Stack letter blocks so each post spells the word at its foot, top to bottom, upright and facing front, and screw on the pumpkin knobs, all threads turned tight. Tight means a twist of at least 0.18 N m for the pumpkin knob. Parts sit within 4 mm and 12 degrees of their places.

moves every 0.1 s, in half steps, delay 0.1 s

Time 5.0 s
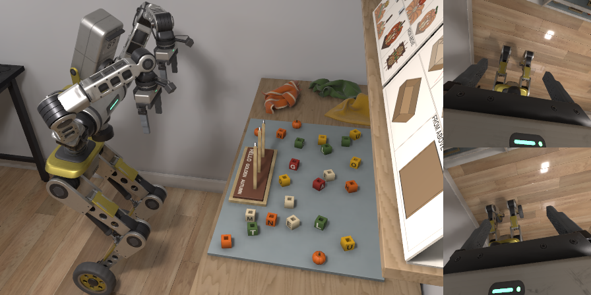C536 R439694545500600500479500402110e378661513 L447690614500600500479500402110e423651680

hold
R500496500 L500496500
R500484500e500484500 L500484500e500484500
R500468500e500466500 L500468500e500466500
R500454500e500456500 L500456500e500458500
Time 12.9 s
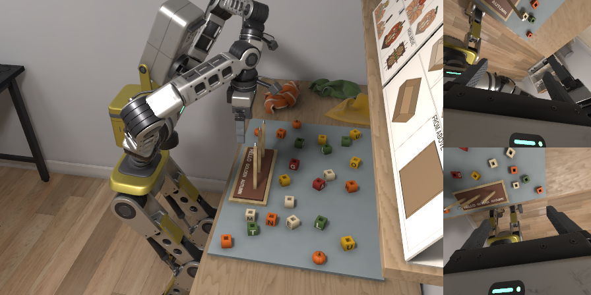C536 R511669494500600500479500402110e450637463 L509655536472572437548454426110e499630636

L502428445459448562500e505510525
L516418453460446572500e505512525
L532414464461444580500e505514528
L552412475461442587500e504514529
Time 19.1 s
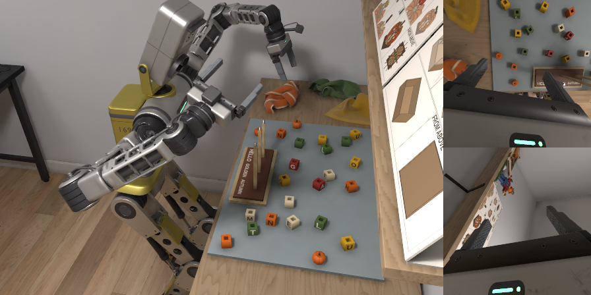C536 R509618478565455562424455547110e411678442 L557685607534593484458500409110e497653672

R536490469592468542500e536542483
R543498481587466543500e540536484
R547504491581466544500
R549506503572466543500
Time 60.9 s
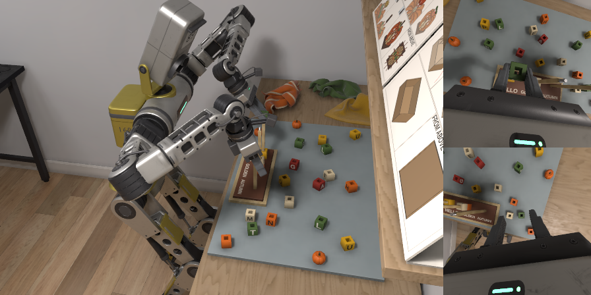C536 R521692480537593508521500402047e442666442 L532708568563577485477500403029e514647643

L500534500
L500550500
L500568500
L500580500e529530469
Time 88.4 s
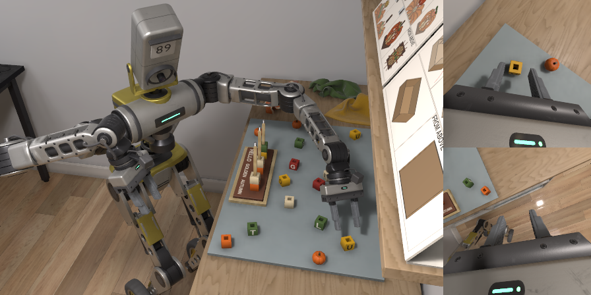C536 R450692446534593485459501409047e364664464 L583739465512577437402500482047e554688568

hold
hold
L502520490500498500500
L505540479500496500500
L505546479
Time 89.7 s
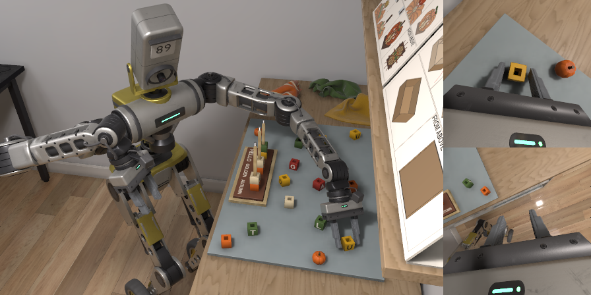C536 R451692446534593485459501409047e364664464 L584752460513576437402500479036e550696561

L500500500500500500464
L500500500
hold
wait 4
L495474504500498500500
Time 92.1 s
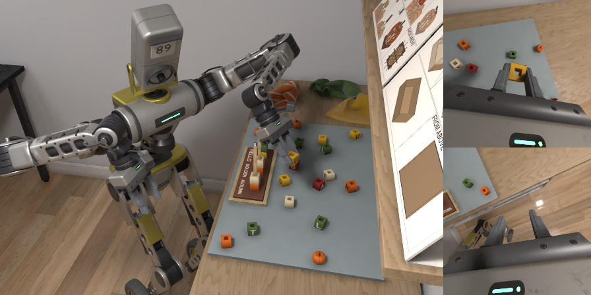C536 R451692446534593485459501409047e364664464 L543699502552576462441500419029e546649588

L432476567502464501500
L433484565503464499500
L438490562503464499500e463458484
L450496551502470501500
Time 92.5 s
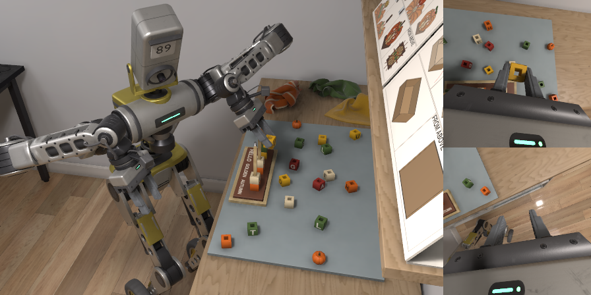C536 R451692446534593485459501409047e364664464 L527695519562576479468500405029e538640585

L462500537502480501500
L479502520502490501500
hold
hold
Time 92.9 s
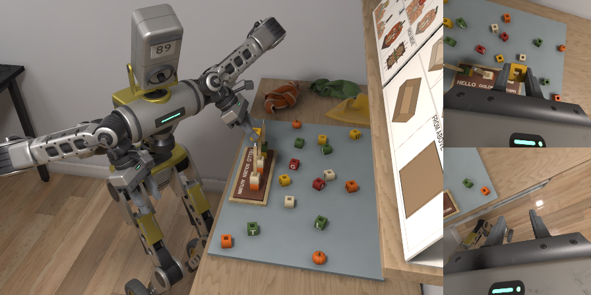C536 R451692446534593485459501409047e364664464 L522695524563576485477500403029e535637584

L500500500500500500500
hold
L500502500
L501510498
L501520498
L500528500
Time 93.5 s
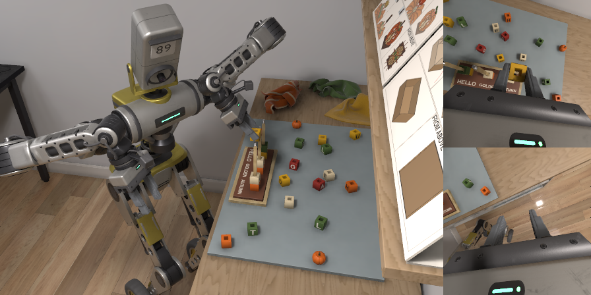C536 R451692446534593485459501409047e364664464 L522696524563576486477500403029e535638583

L500530500
L500530500
L500536500
L500550500
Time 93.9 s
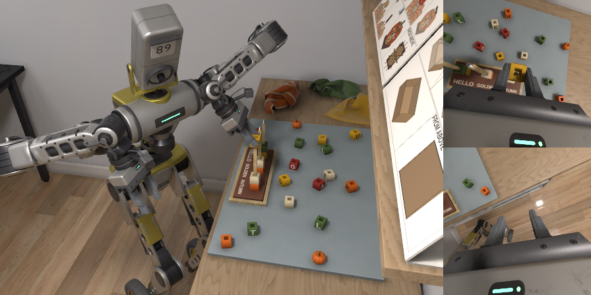C536 R451692446534593485459501409047e364664464 L522703524563576486477500403029e537640579

L500568500e504516469
L500578500e504520459
L500580500e505528455
L500572500e505528457
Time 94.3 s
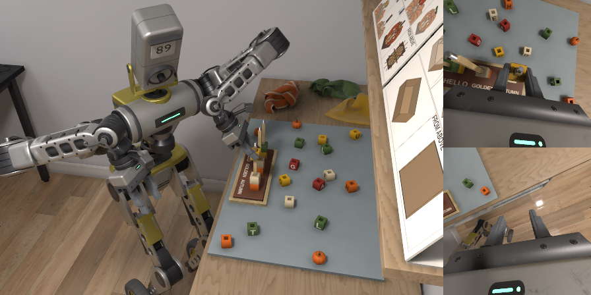C536 R451692446534593485459501409047e364664464 L522721524563576486477500403029e538645571

L500558500
L500542500
L500530500
L500516500
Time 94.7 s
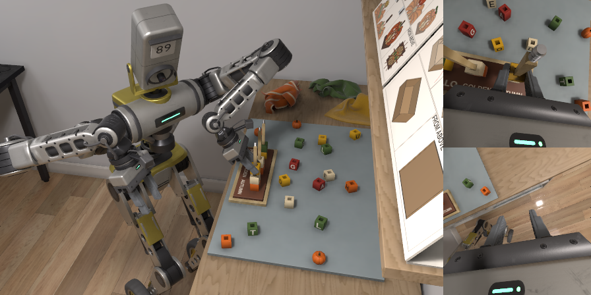C536 R451692446534593485459501409047e364664464 L522731524563576486477500403029e538650564

hold
hold
hold
L500500500500500500518
hold
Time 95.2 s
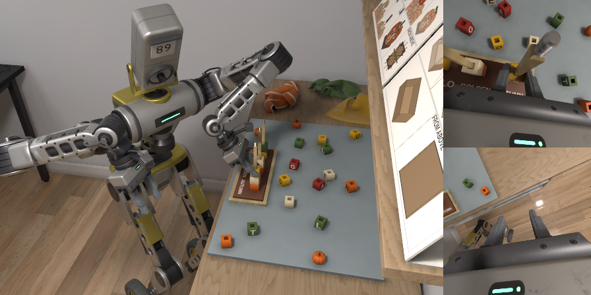C536 R451692446534593485459501409047e364664464 L522732524563576486477500403041e538650564

hold
hold
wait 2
R524510512498494496500 L500474500
R546524525497490493500 L500444500
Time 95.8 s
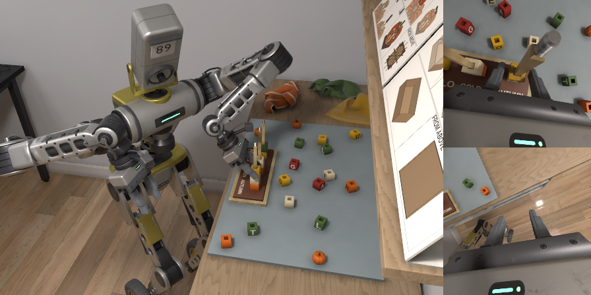C536 R453693447536592485461501408047e365664463 L522729524563576485477500403047e538649565

R564540535498486492500 L502422501
R574552537498482489500 L500408500e490460556
R577558539498482489500e539492486 L500400500e487462557
R576560541498482489500e545490485 L502402501500502500500e491470555
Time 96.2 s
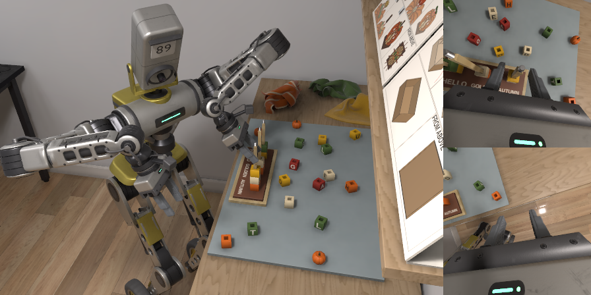C536 R470705456545589489474501403047e372662460 L522707524563576485477500403047e537641577

R578560542497482486500e551494482 L514416505501510503500
R579560540497482486500 L524436507504520505500
R579560540498480489500 L532464510504528508500
R577560539498480489500 L534486511504532508500
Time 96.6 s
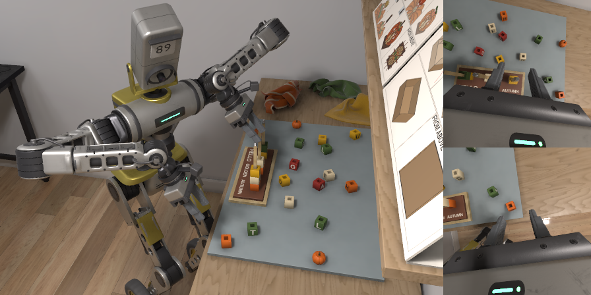C536 R485717464552585494487501401047e386662456 L527695525557579478464501407047e541642592

R577558539499482487500e572508487 L534496511504532508500
R576558541499482487500 L534496511504532508500
R576558541499482487500 L535496512506534509500
R574558537499484487500 L535496512506534509500
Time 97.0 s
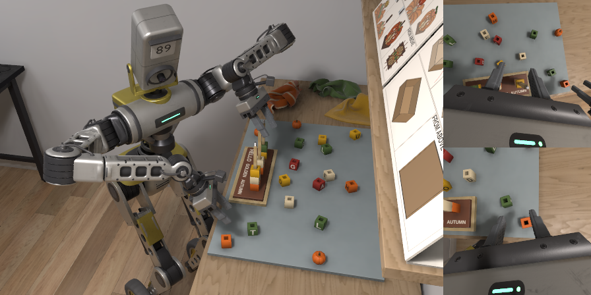C536 R502730473560580502501501400047e403665453 L534694528545584468441500419047e548653607

R558552528497486491500 L534496511505532506500
R540540520497490493500 L532494513507532505500
R519520511 L532494513508534506500
R506506502e509500501 L532496513508534506500
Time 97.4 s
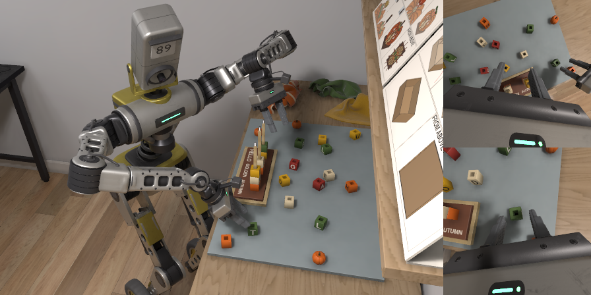C536 R512739478564577505509500400047e413671452 L542693531531587463423500436047e550662617

R501500498501500498500e503496502 L534496514508534506500
L534496514509534504500
L532496513509532504500
L532496513509532504500
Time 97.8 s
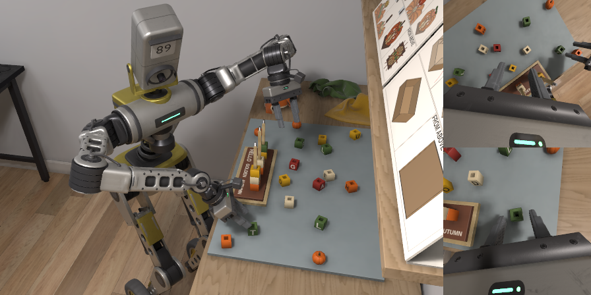C536 R512739478564576506509500400047e413670452 L549692534518591462409500458047e551668621

L526496511508526503500
L519498508505518503500
L509498504502510501500e498496503
hold
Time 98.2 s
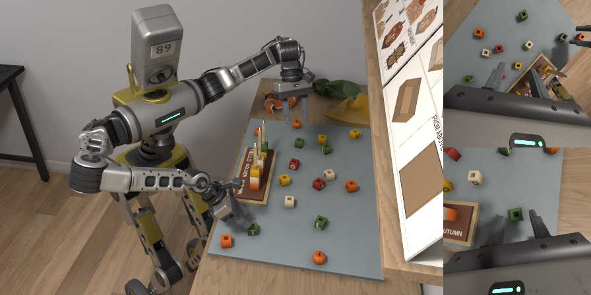C536 R512739477564576506509500400047e413670452 L554691536510593464404499472047e551669622

L500500500
hold
R502504501
R511520505500502500500
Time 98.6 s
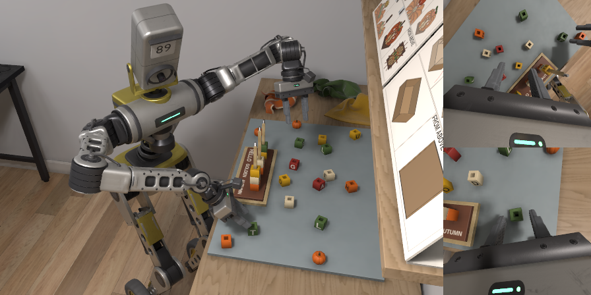C536 R512739478564576505508500400047e413670452 L554691536510593463404500472047e551669622

R521536508500504500500
R521542508
R517540504500502500500
R510536502
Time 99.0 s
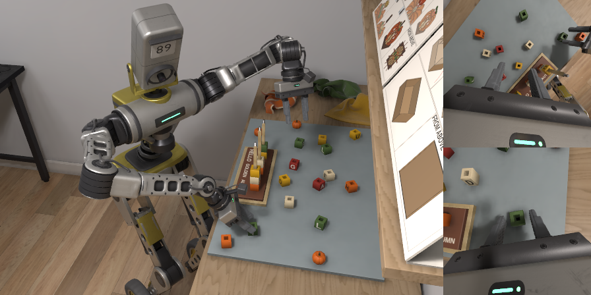C536 R516748479564577504506500400047e420676452 L554691536510593464404500472047e551669622

R506530502
R504518501
hold
hold
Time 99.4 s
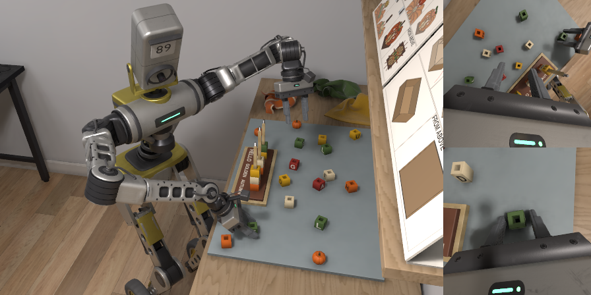C536 R517752479564576504506500400047e421679452 L554691536510593463404500472047e551668622

R498500499499500502460
R498500499499500502460
R500500500500500500460
R500500500500500500490
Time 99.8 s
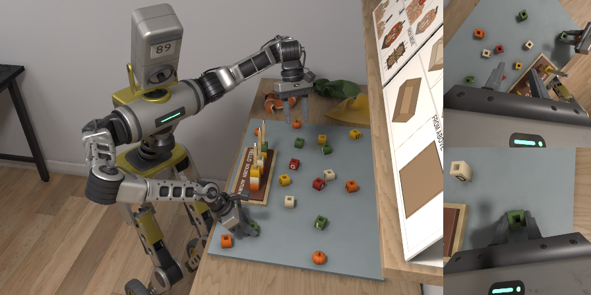C536 R517752479564577504506500400029e421679452 L554691536510593463404500472047e551668622

R500500500500500500490
R500500500500500500490
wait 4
R501474506500498500500e499478504
R502448511500492500500e493454507
R502434526500480500500
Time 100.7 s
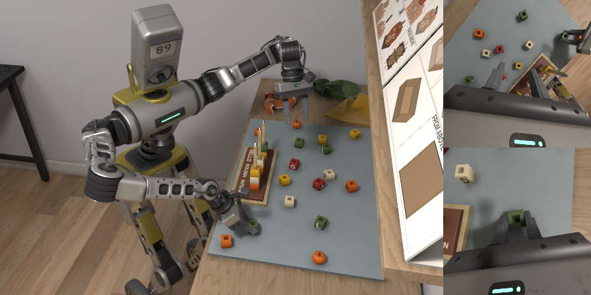C536 R517744481564577507511500401029e421674453 L554691536510593463404500472047e551669622

R504430537500472500500
R505430542500468500500
R504436544500466500500
R504438544500464500500
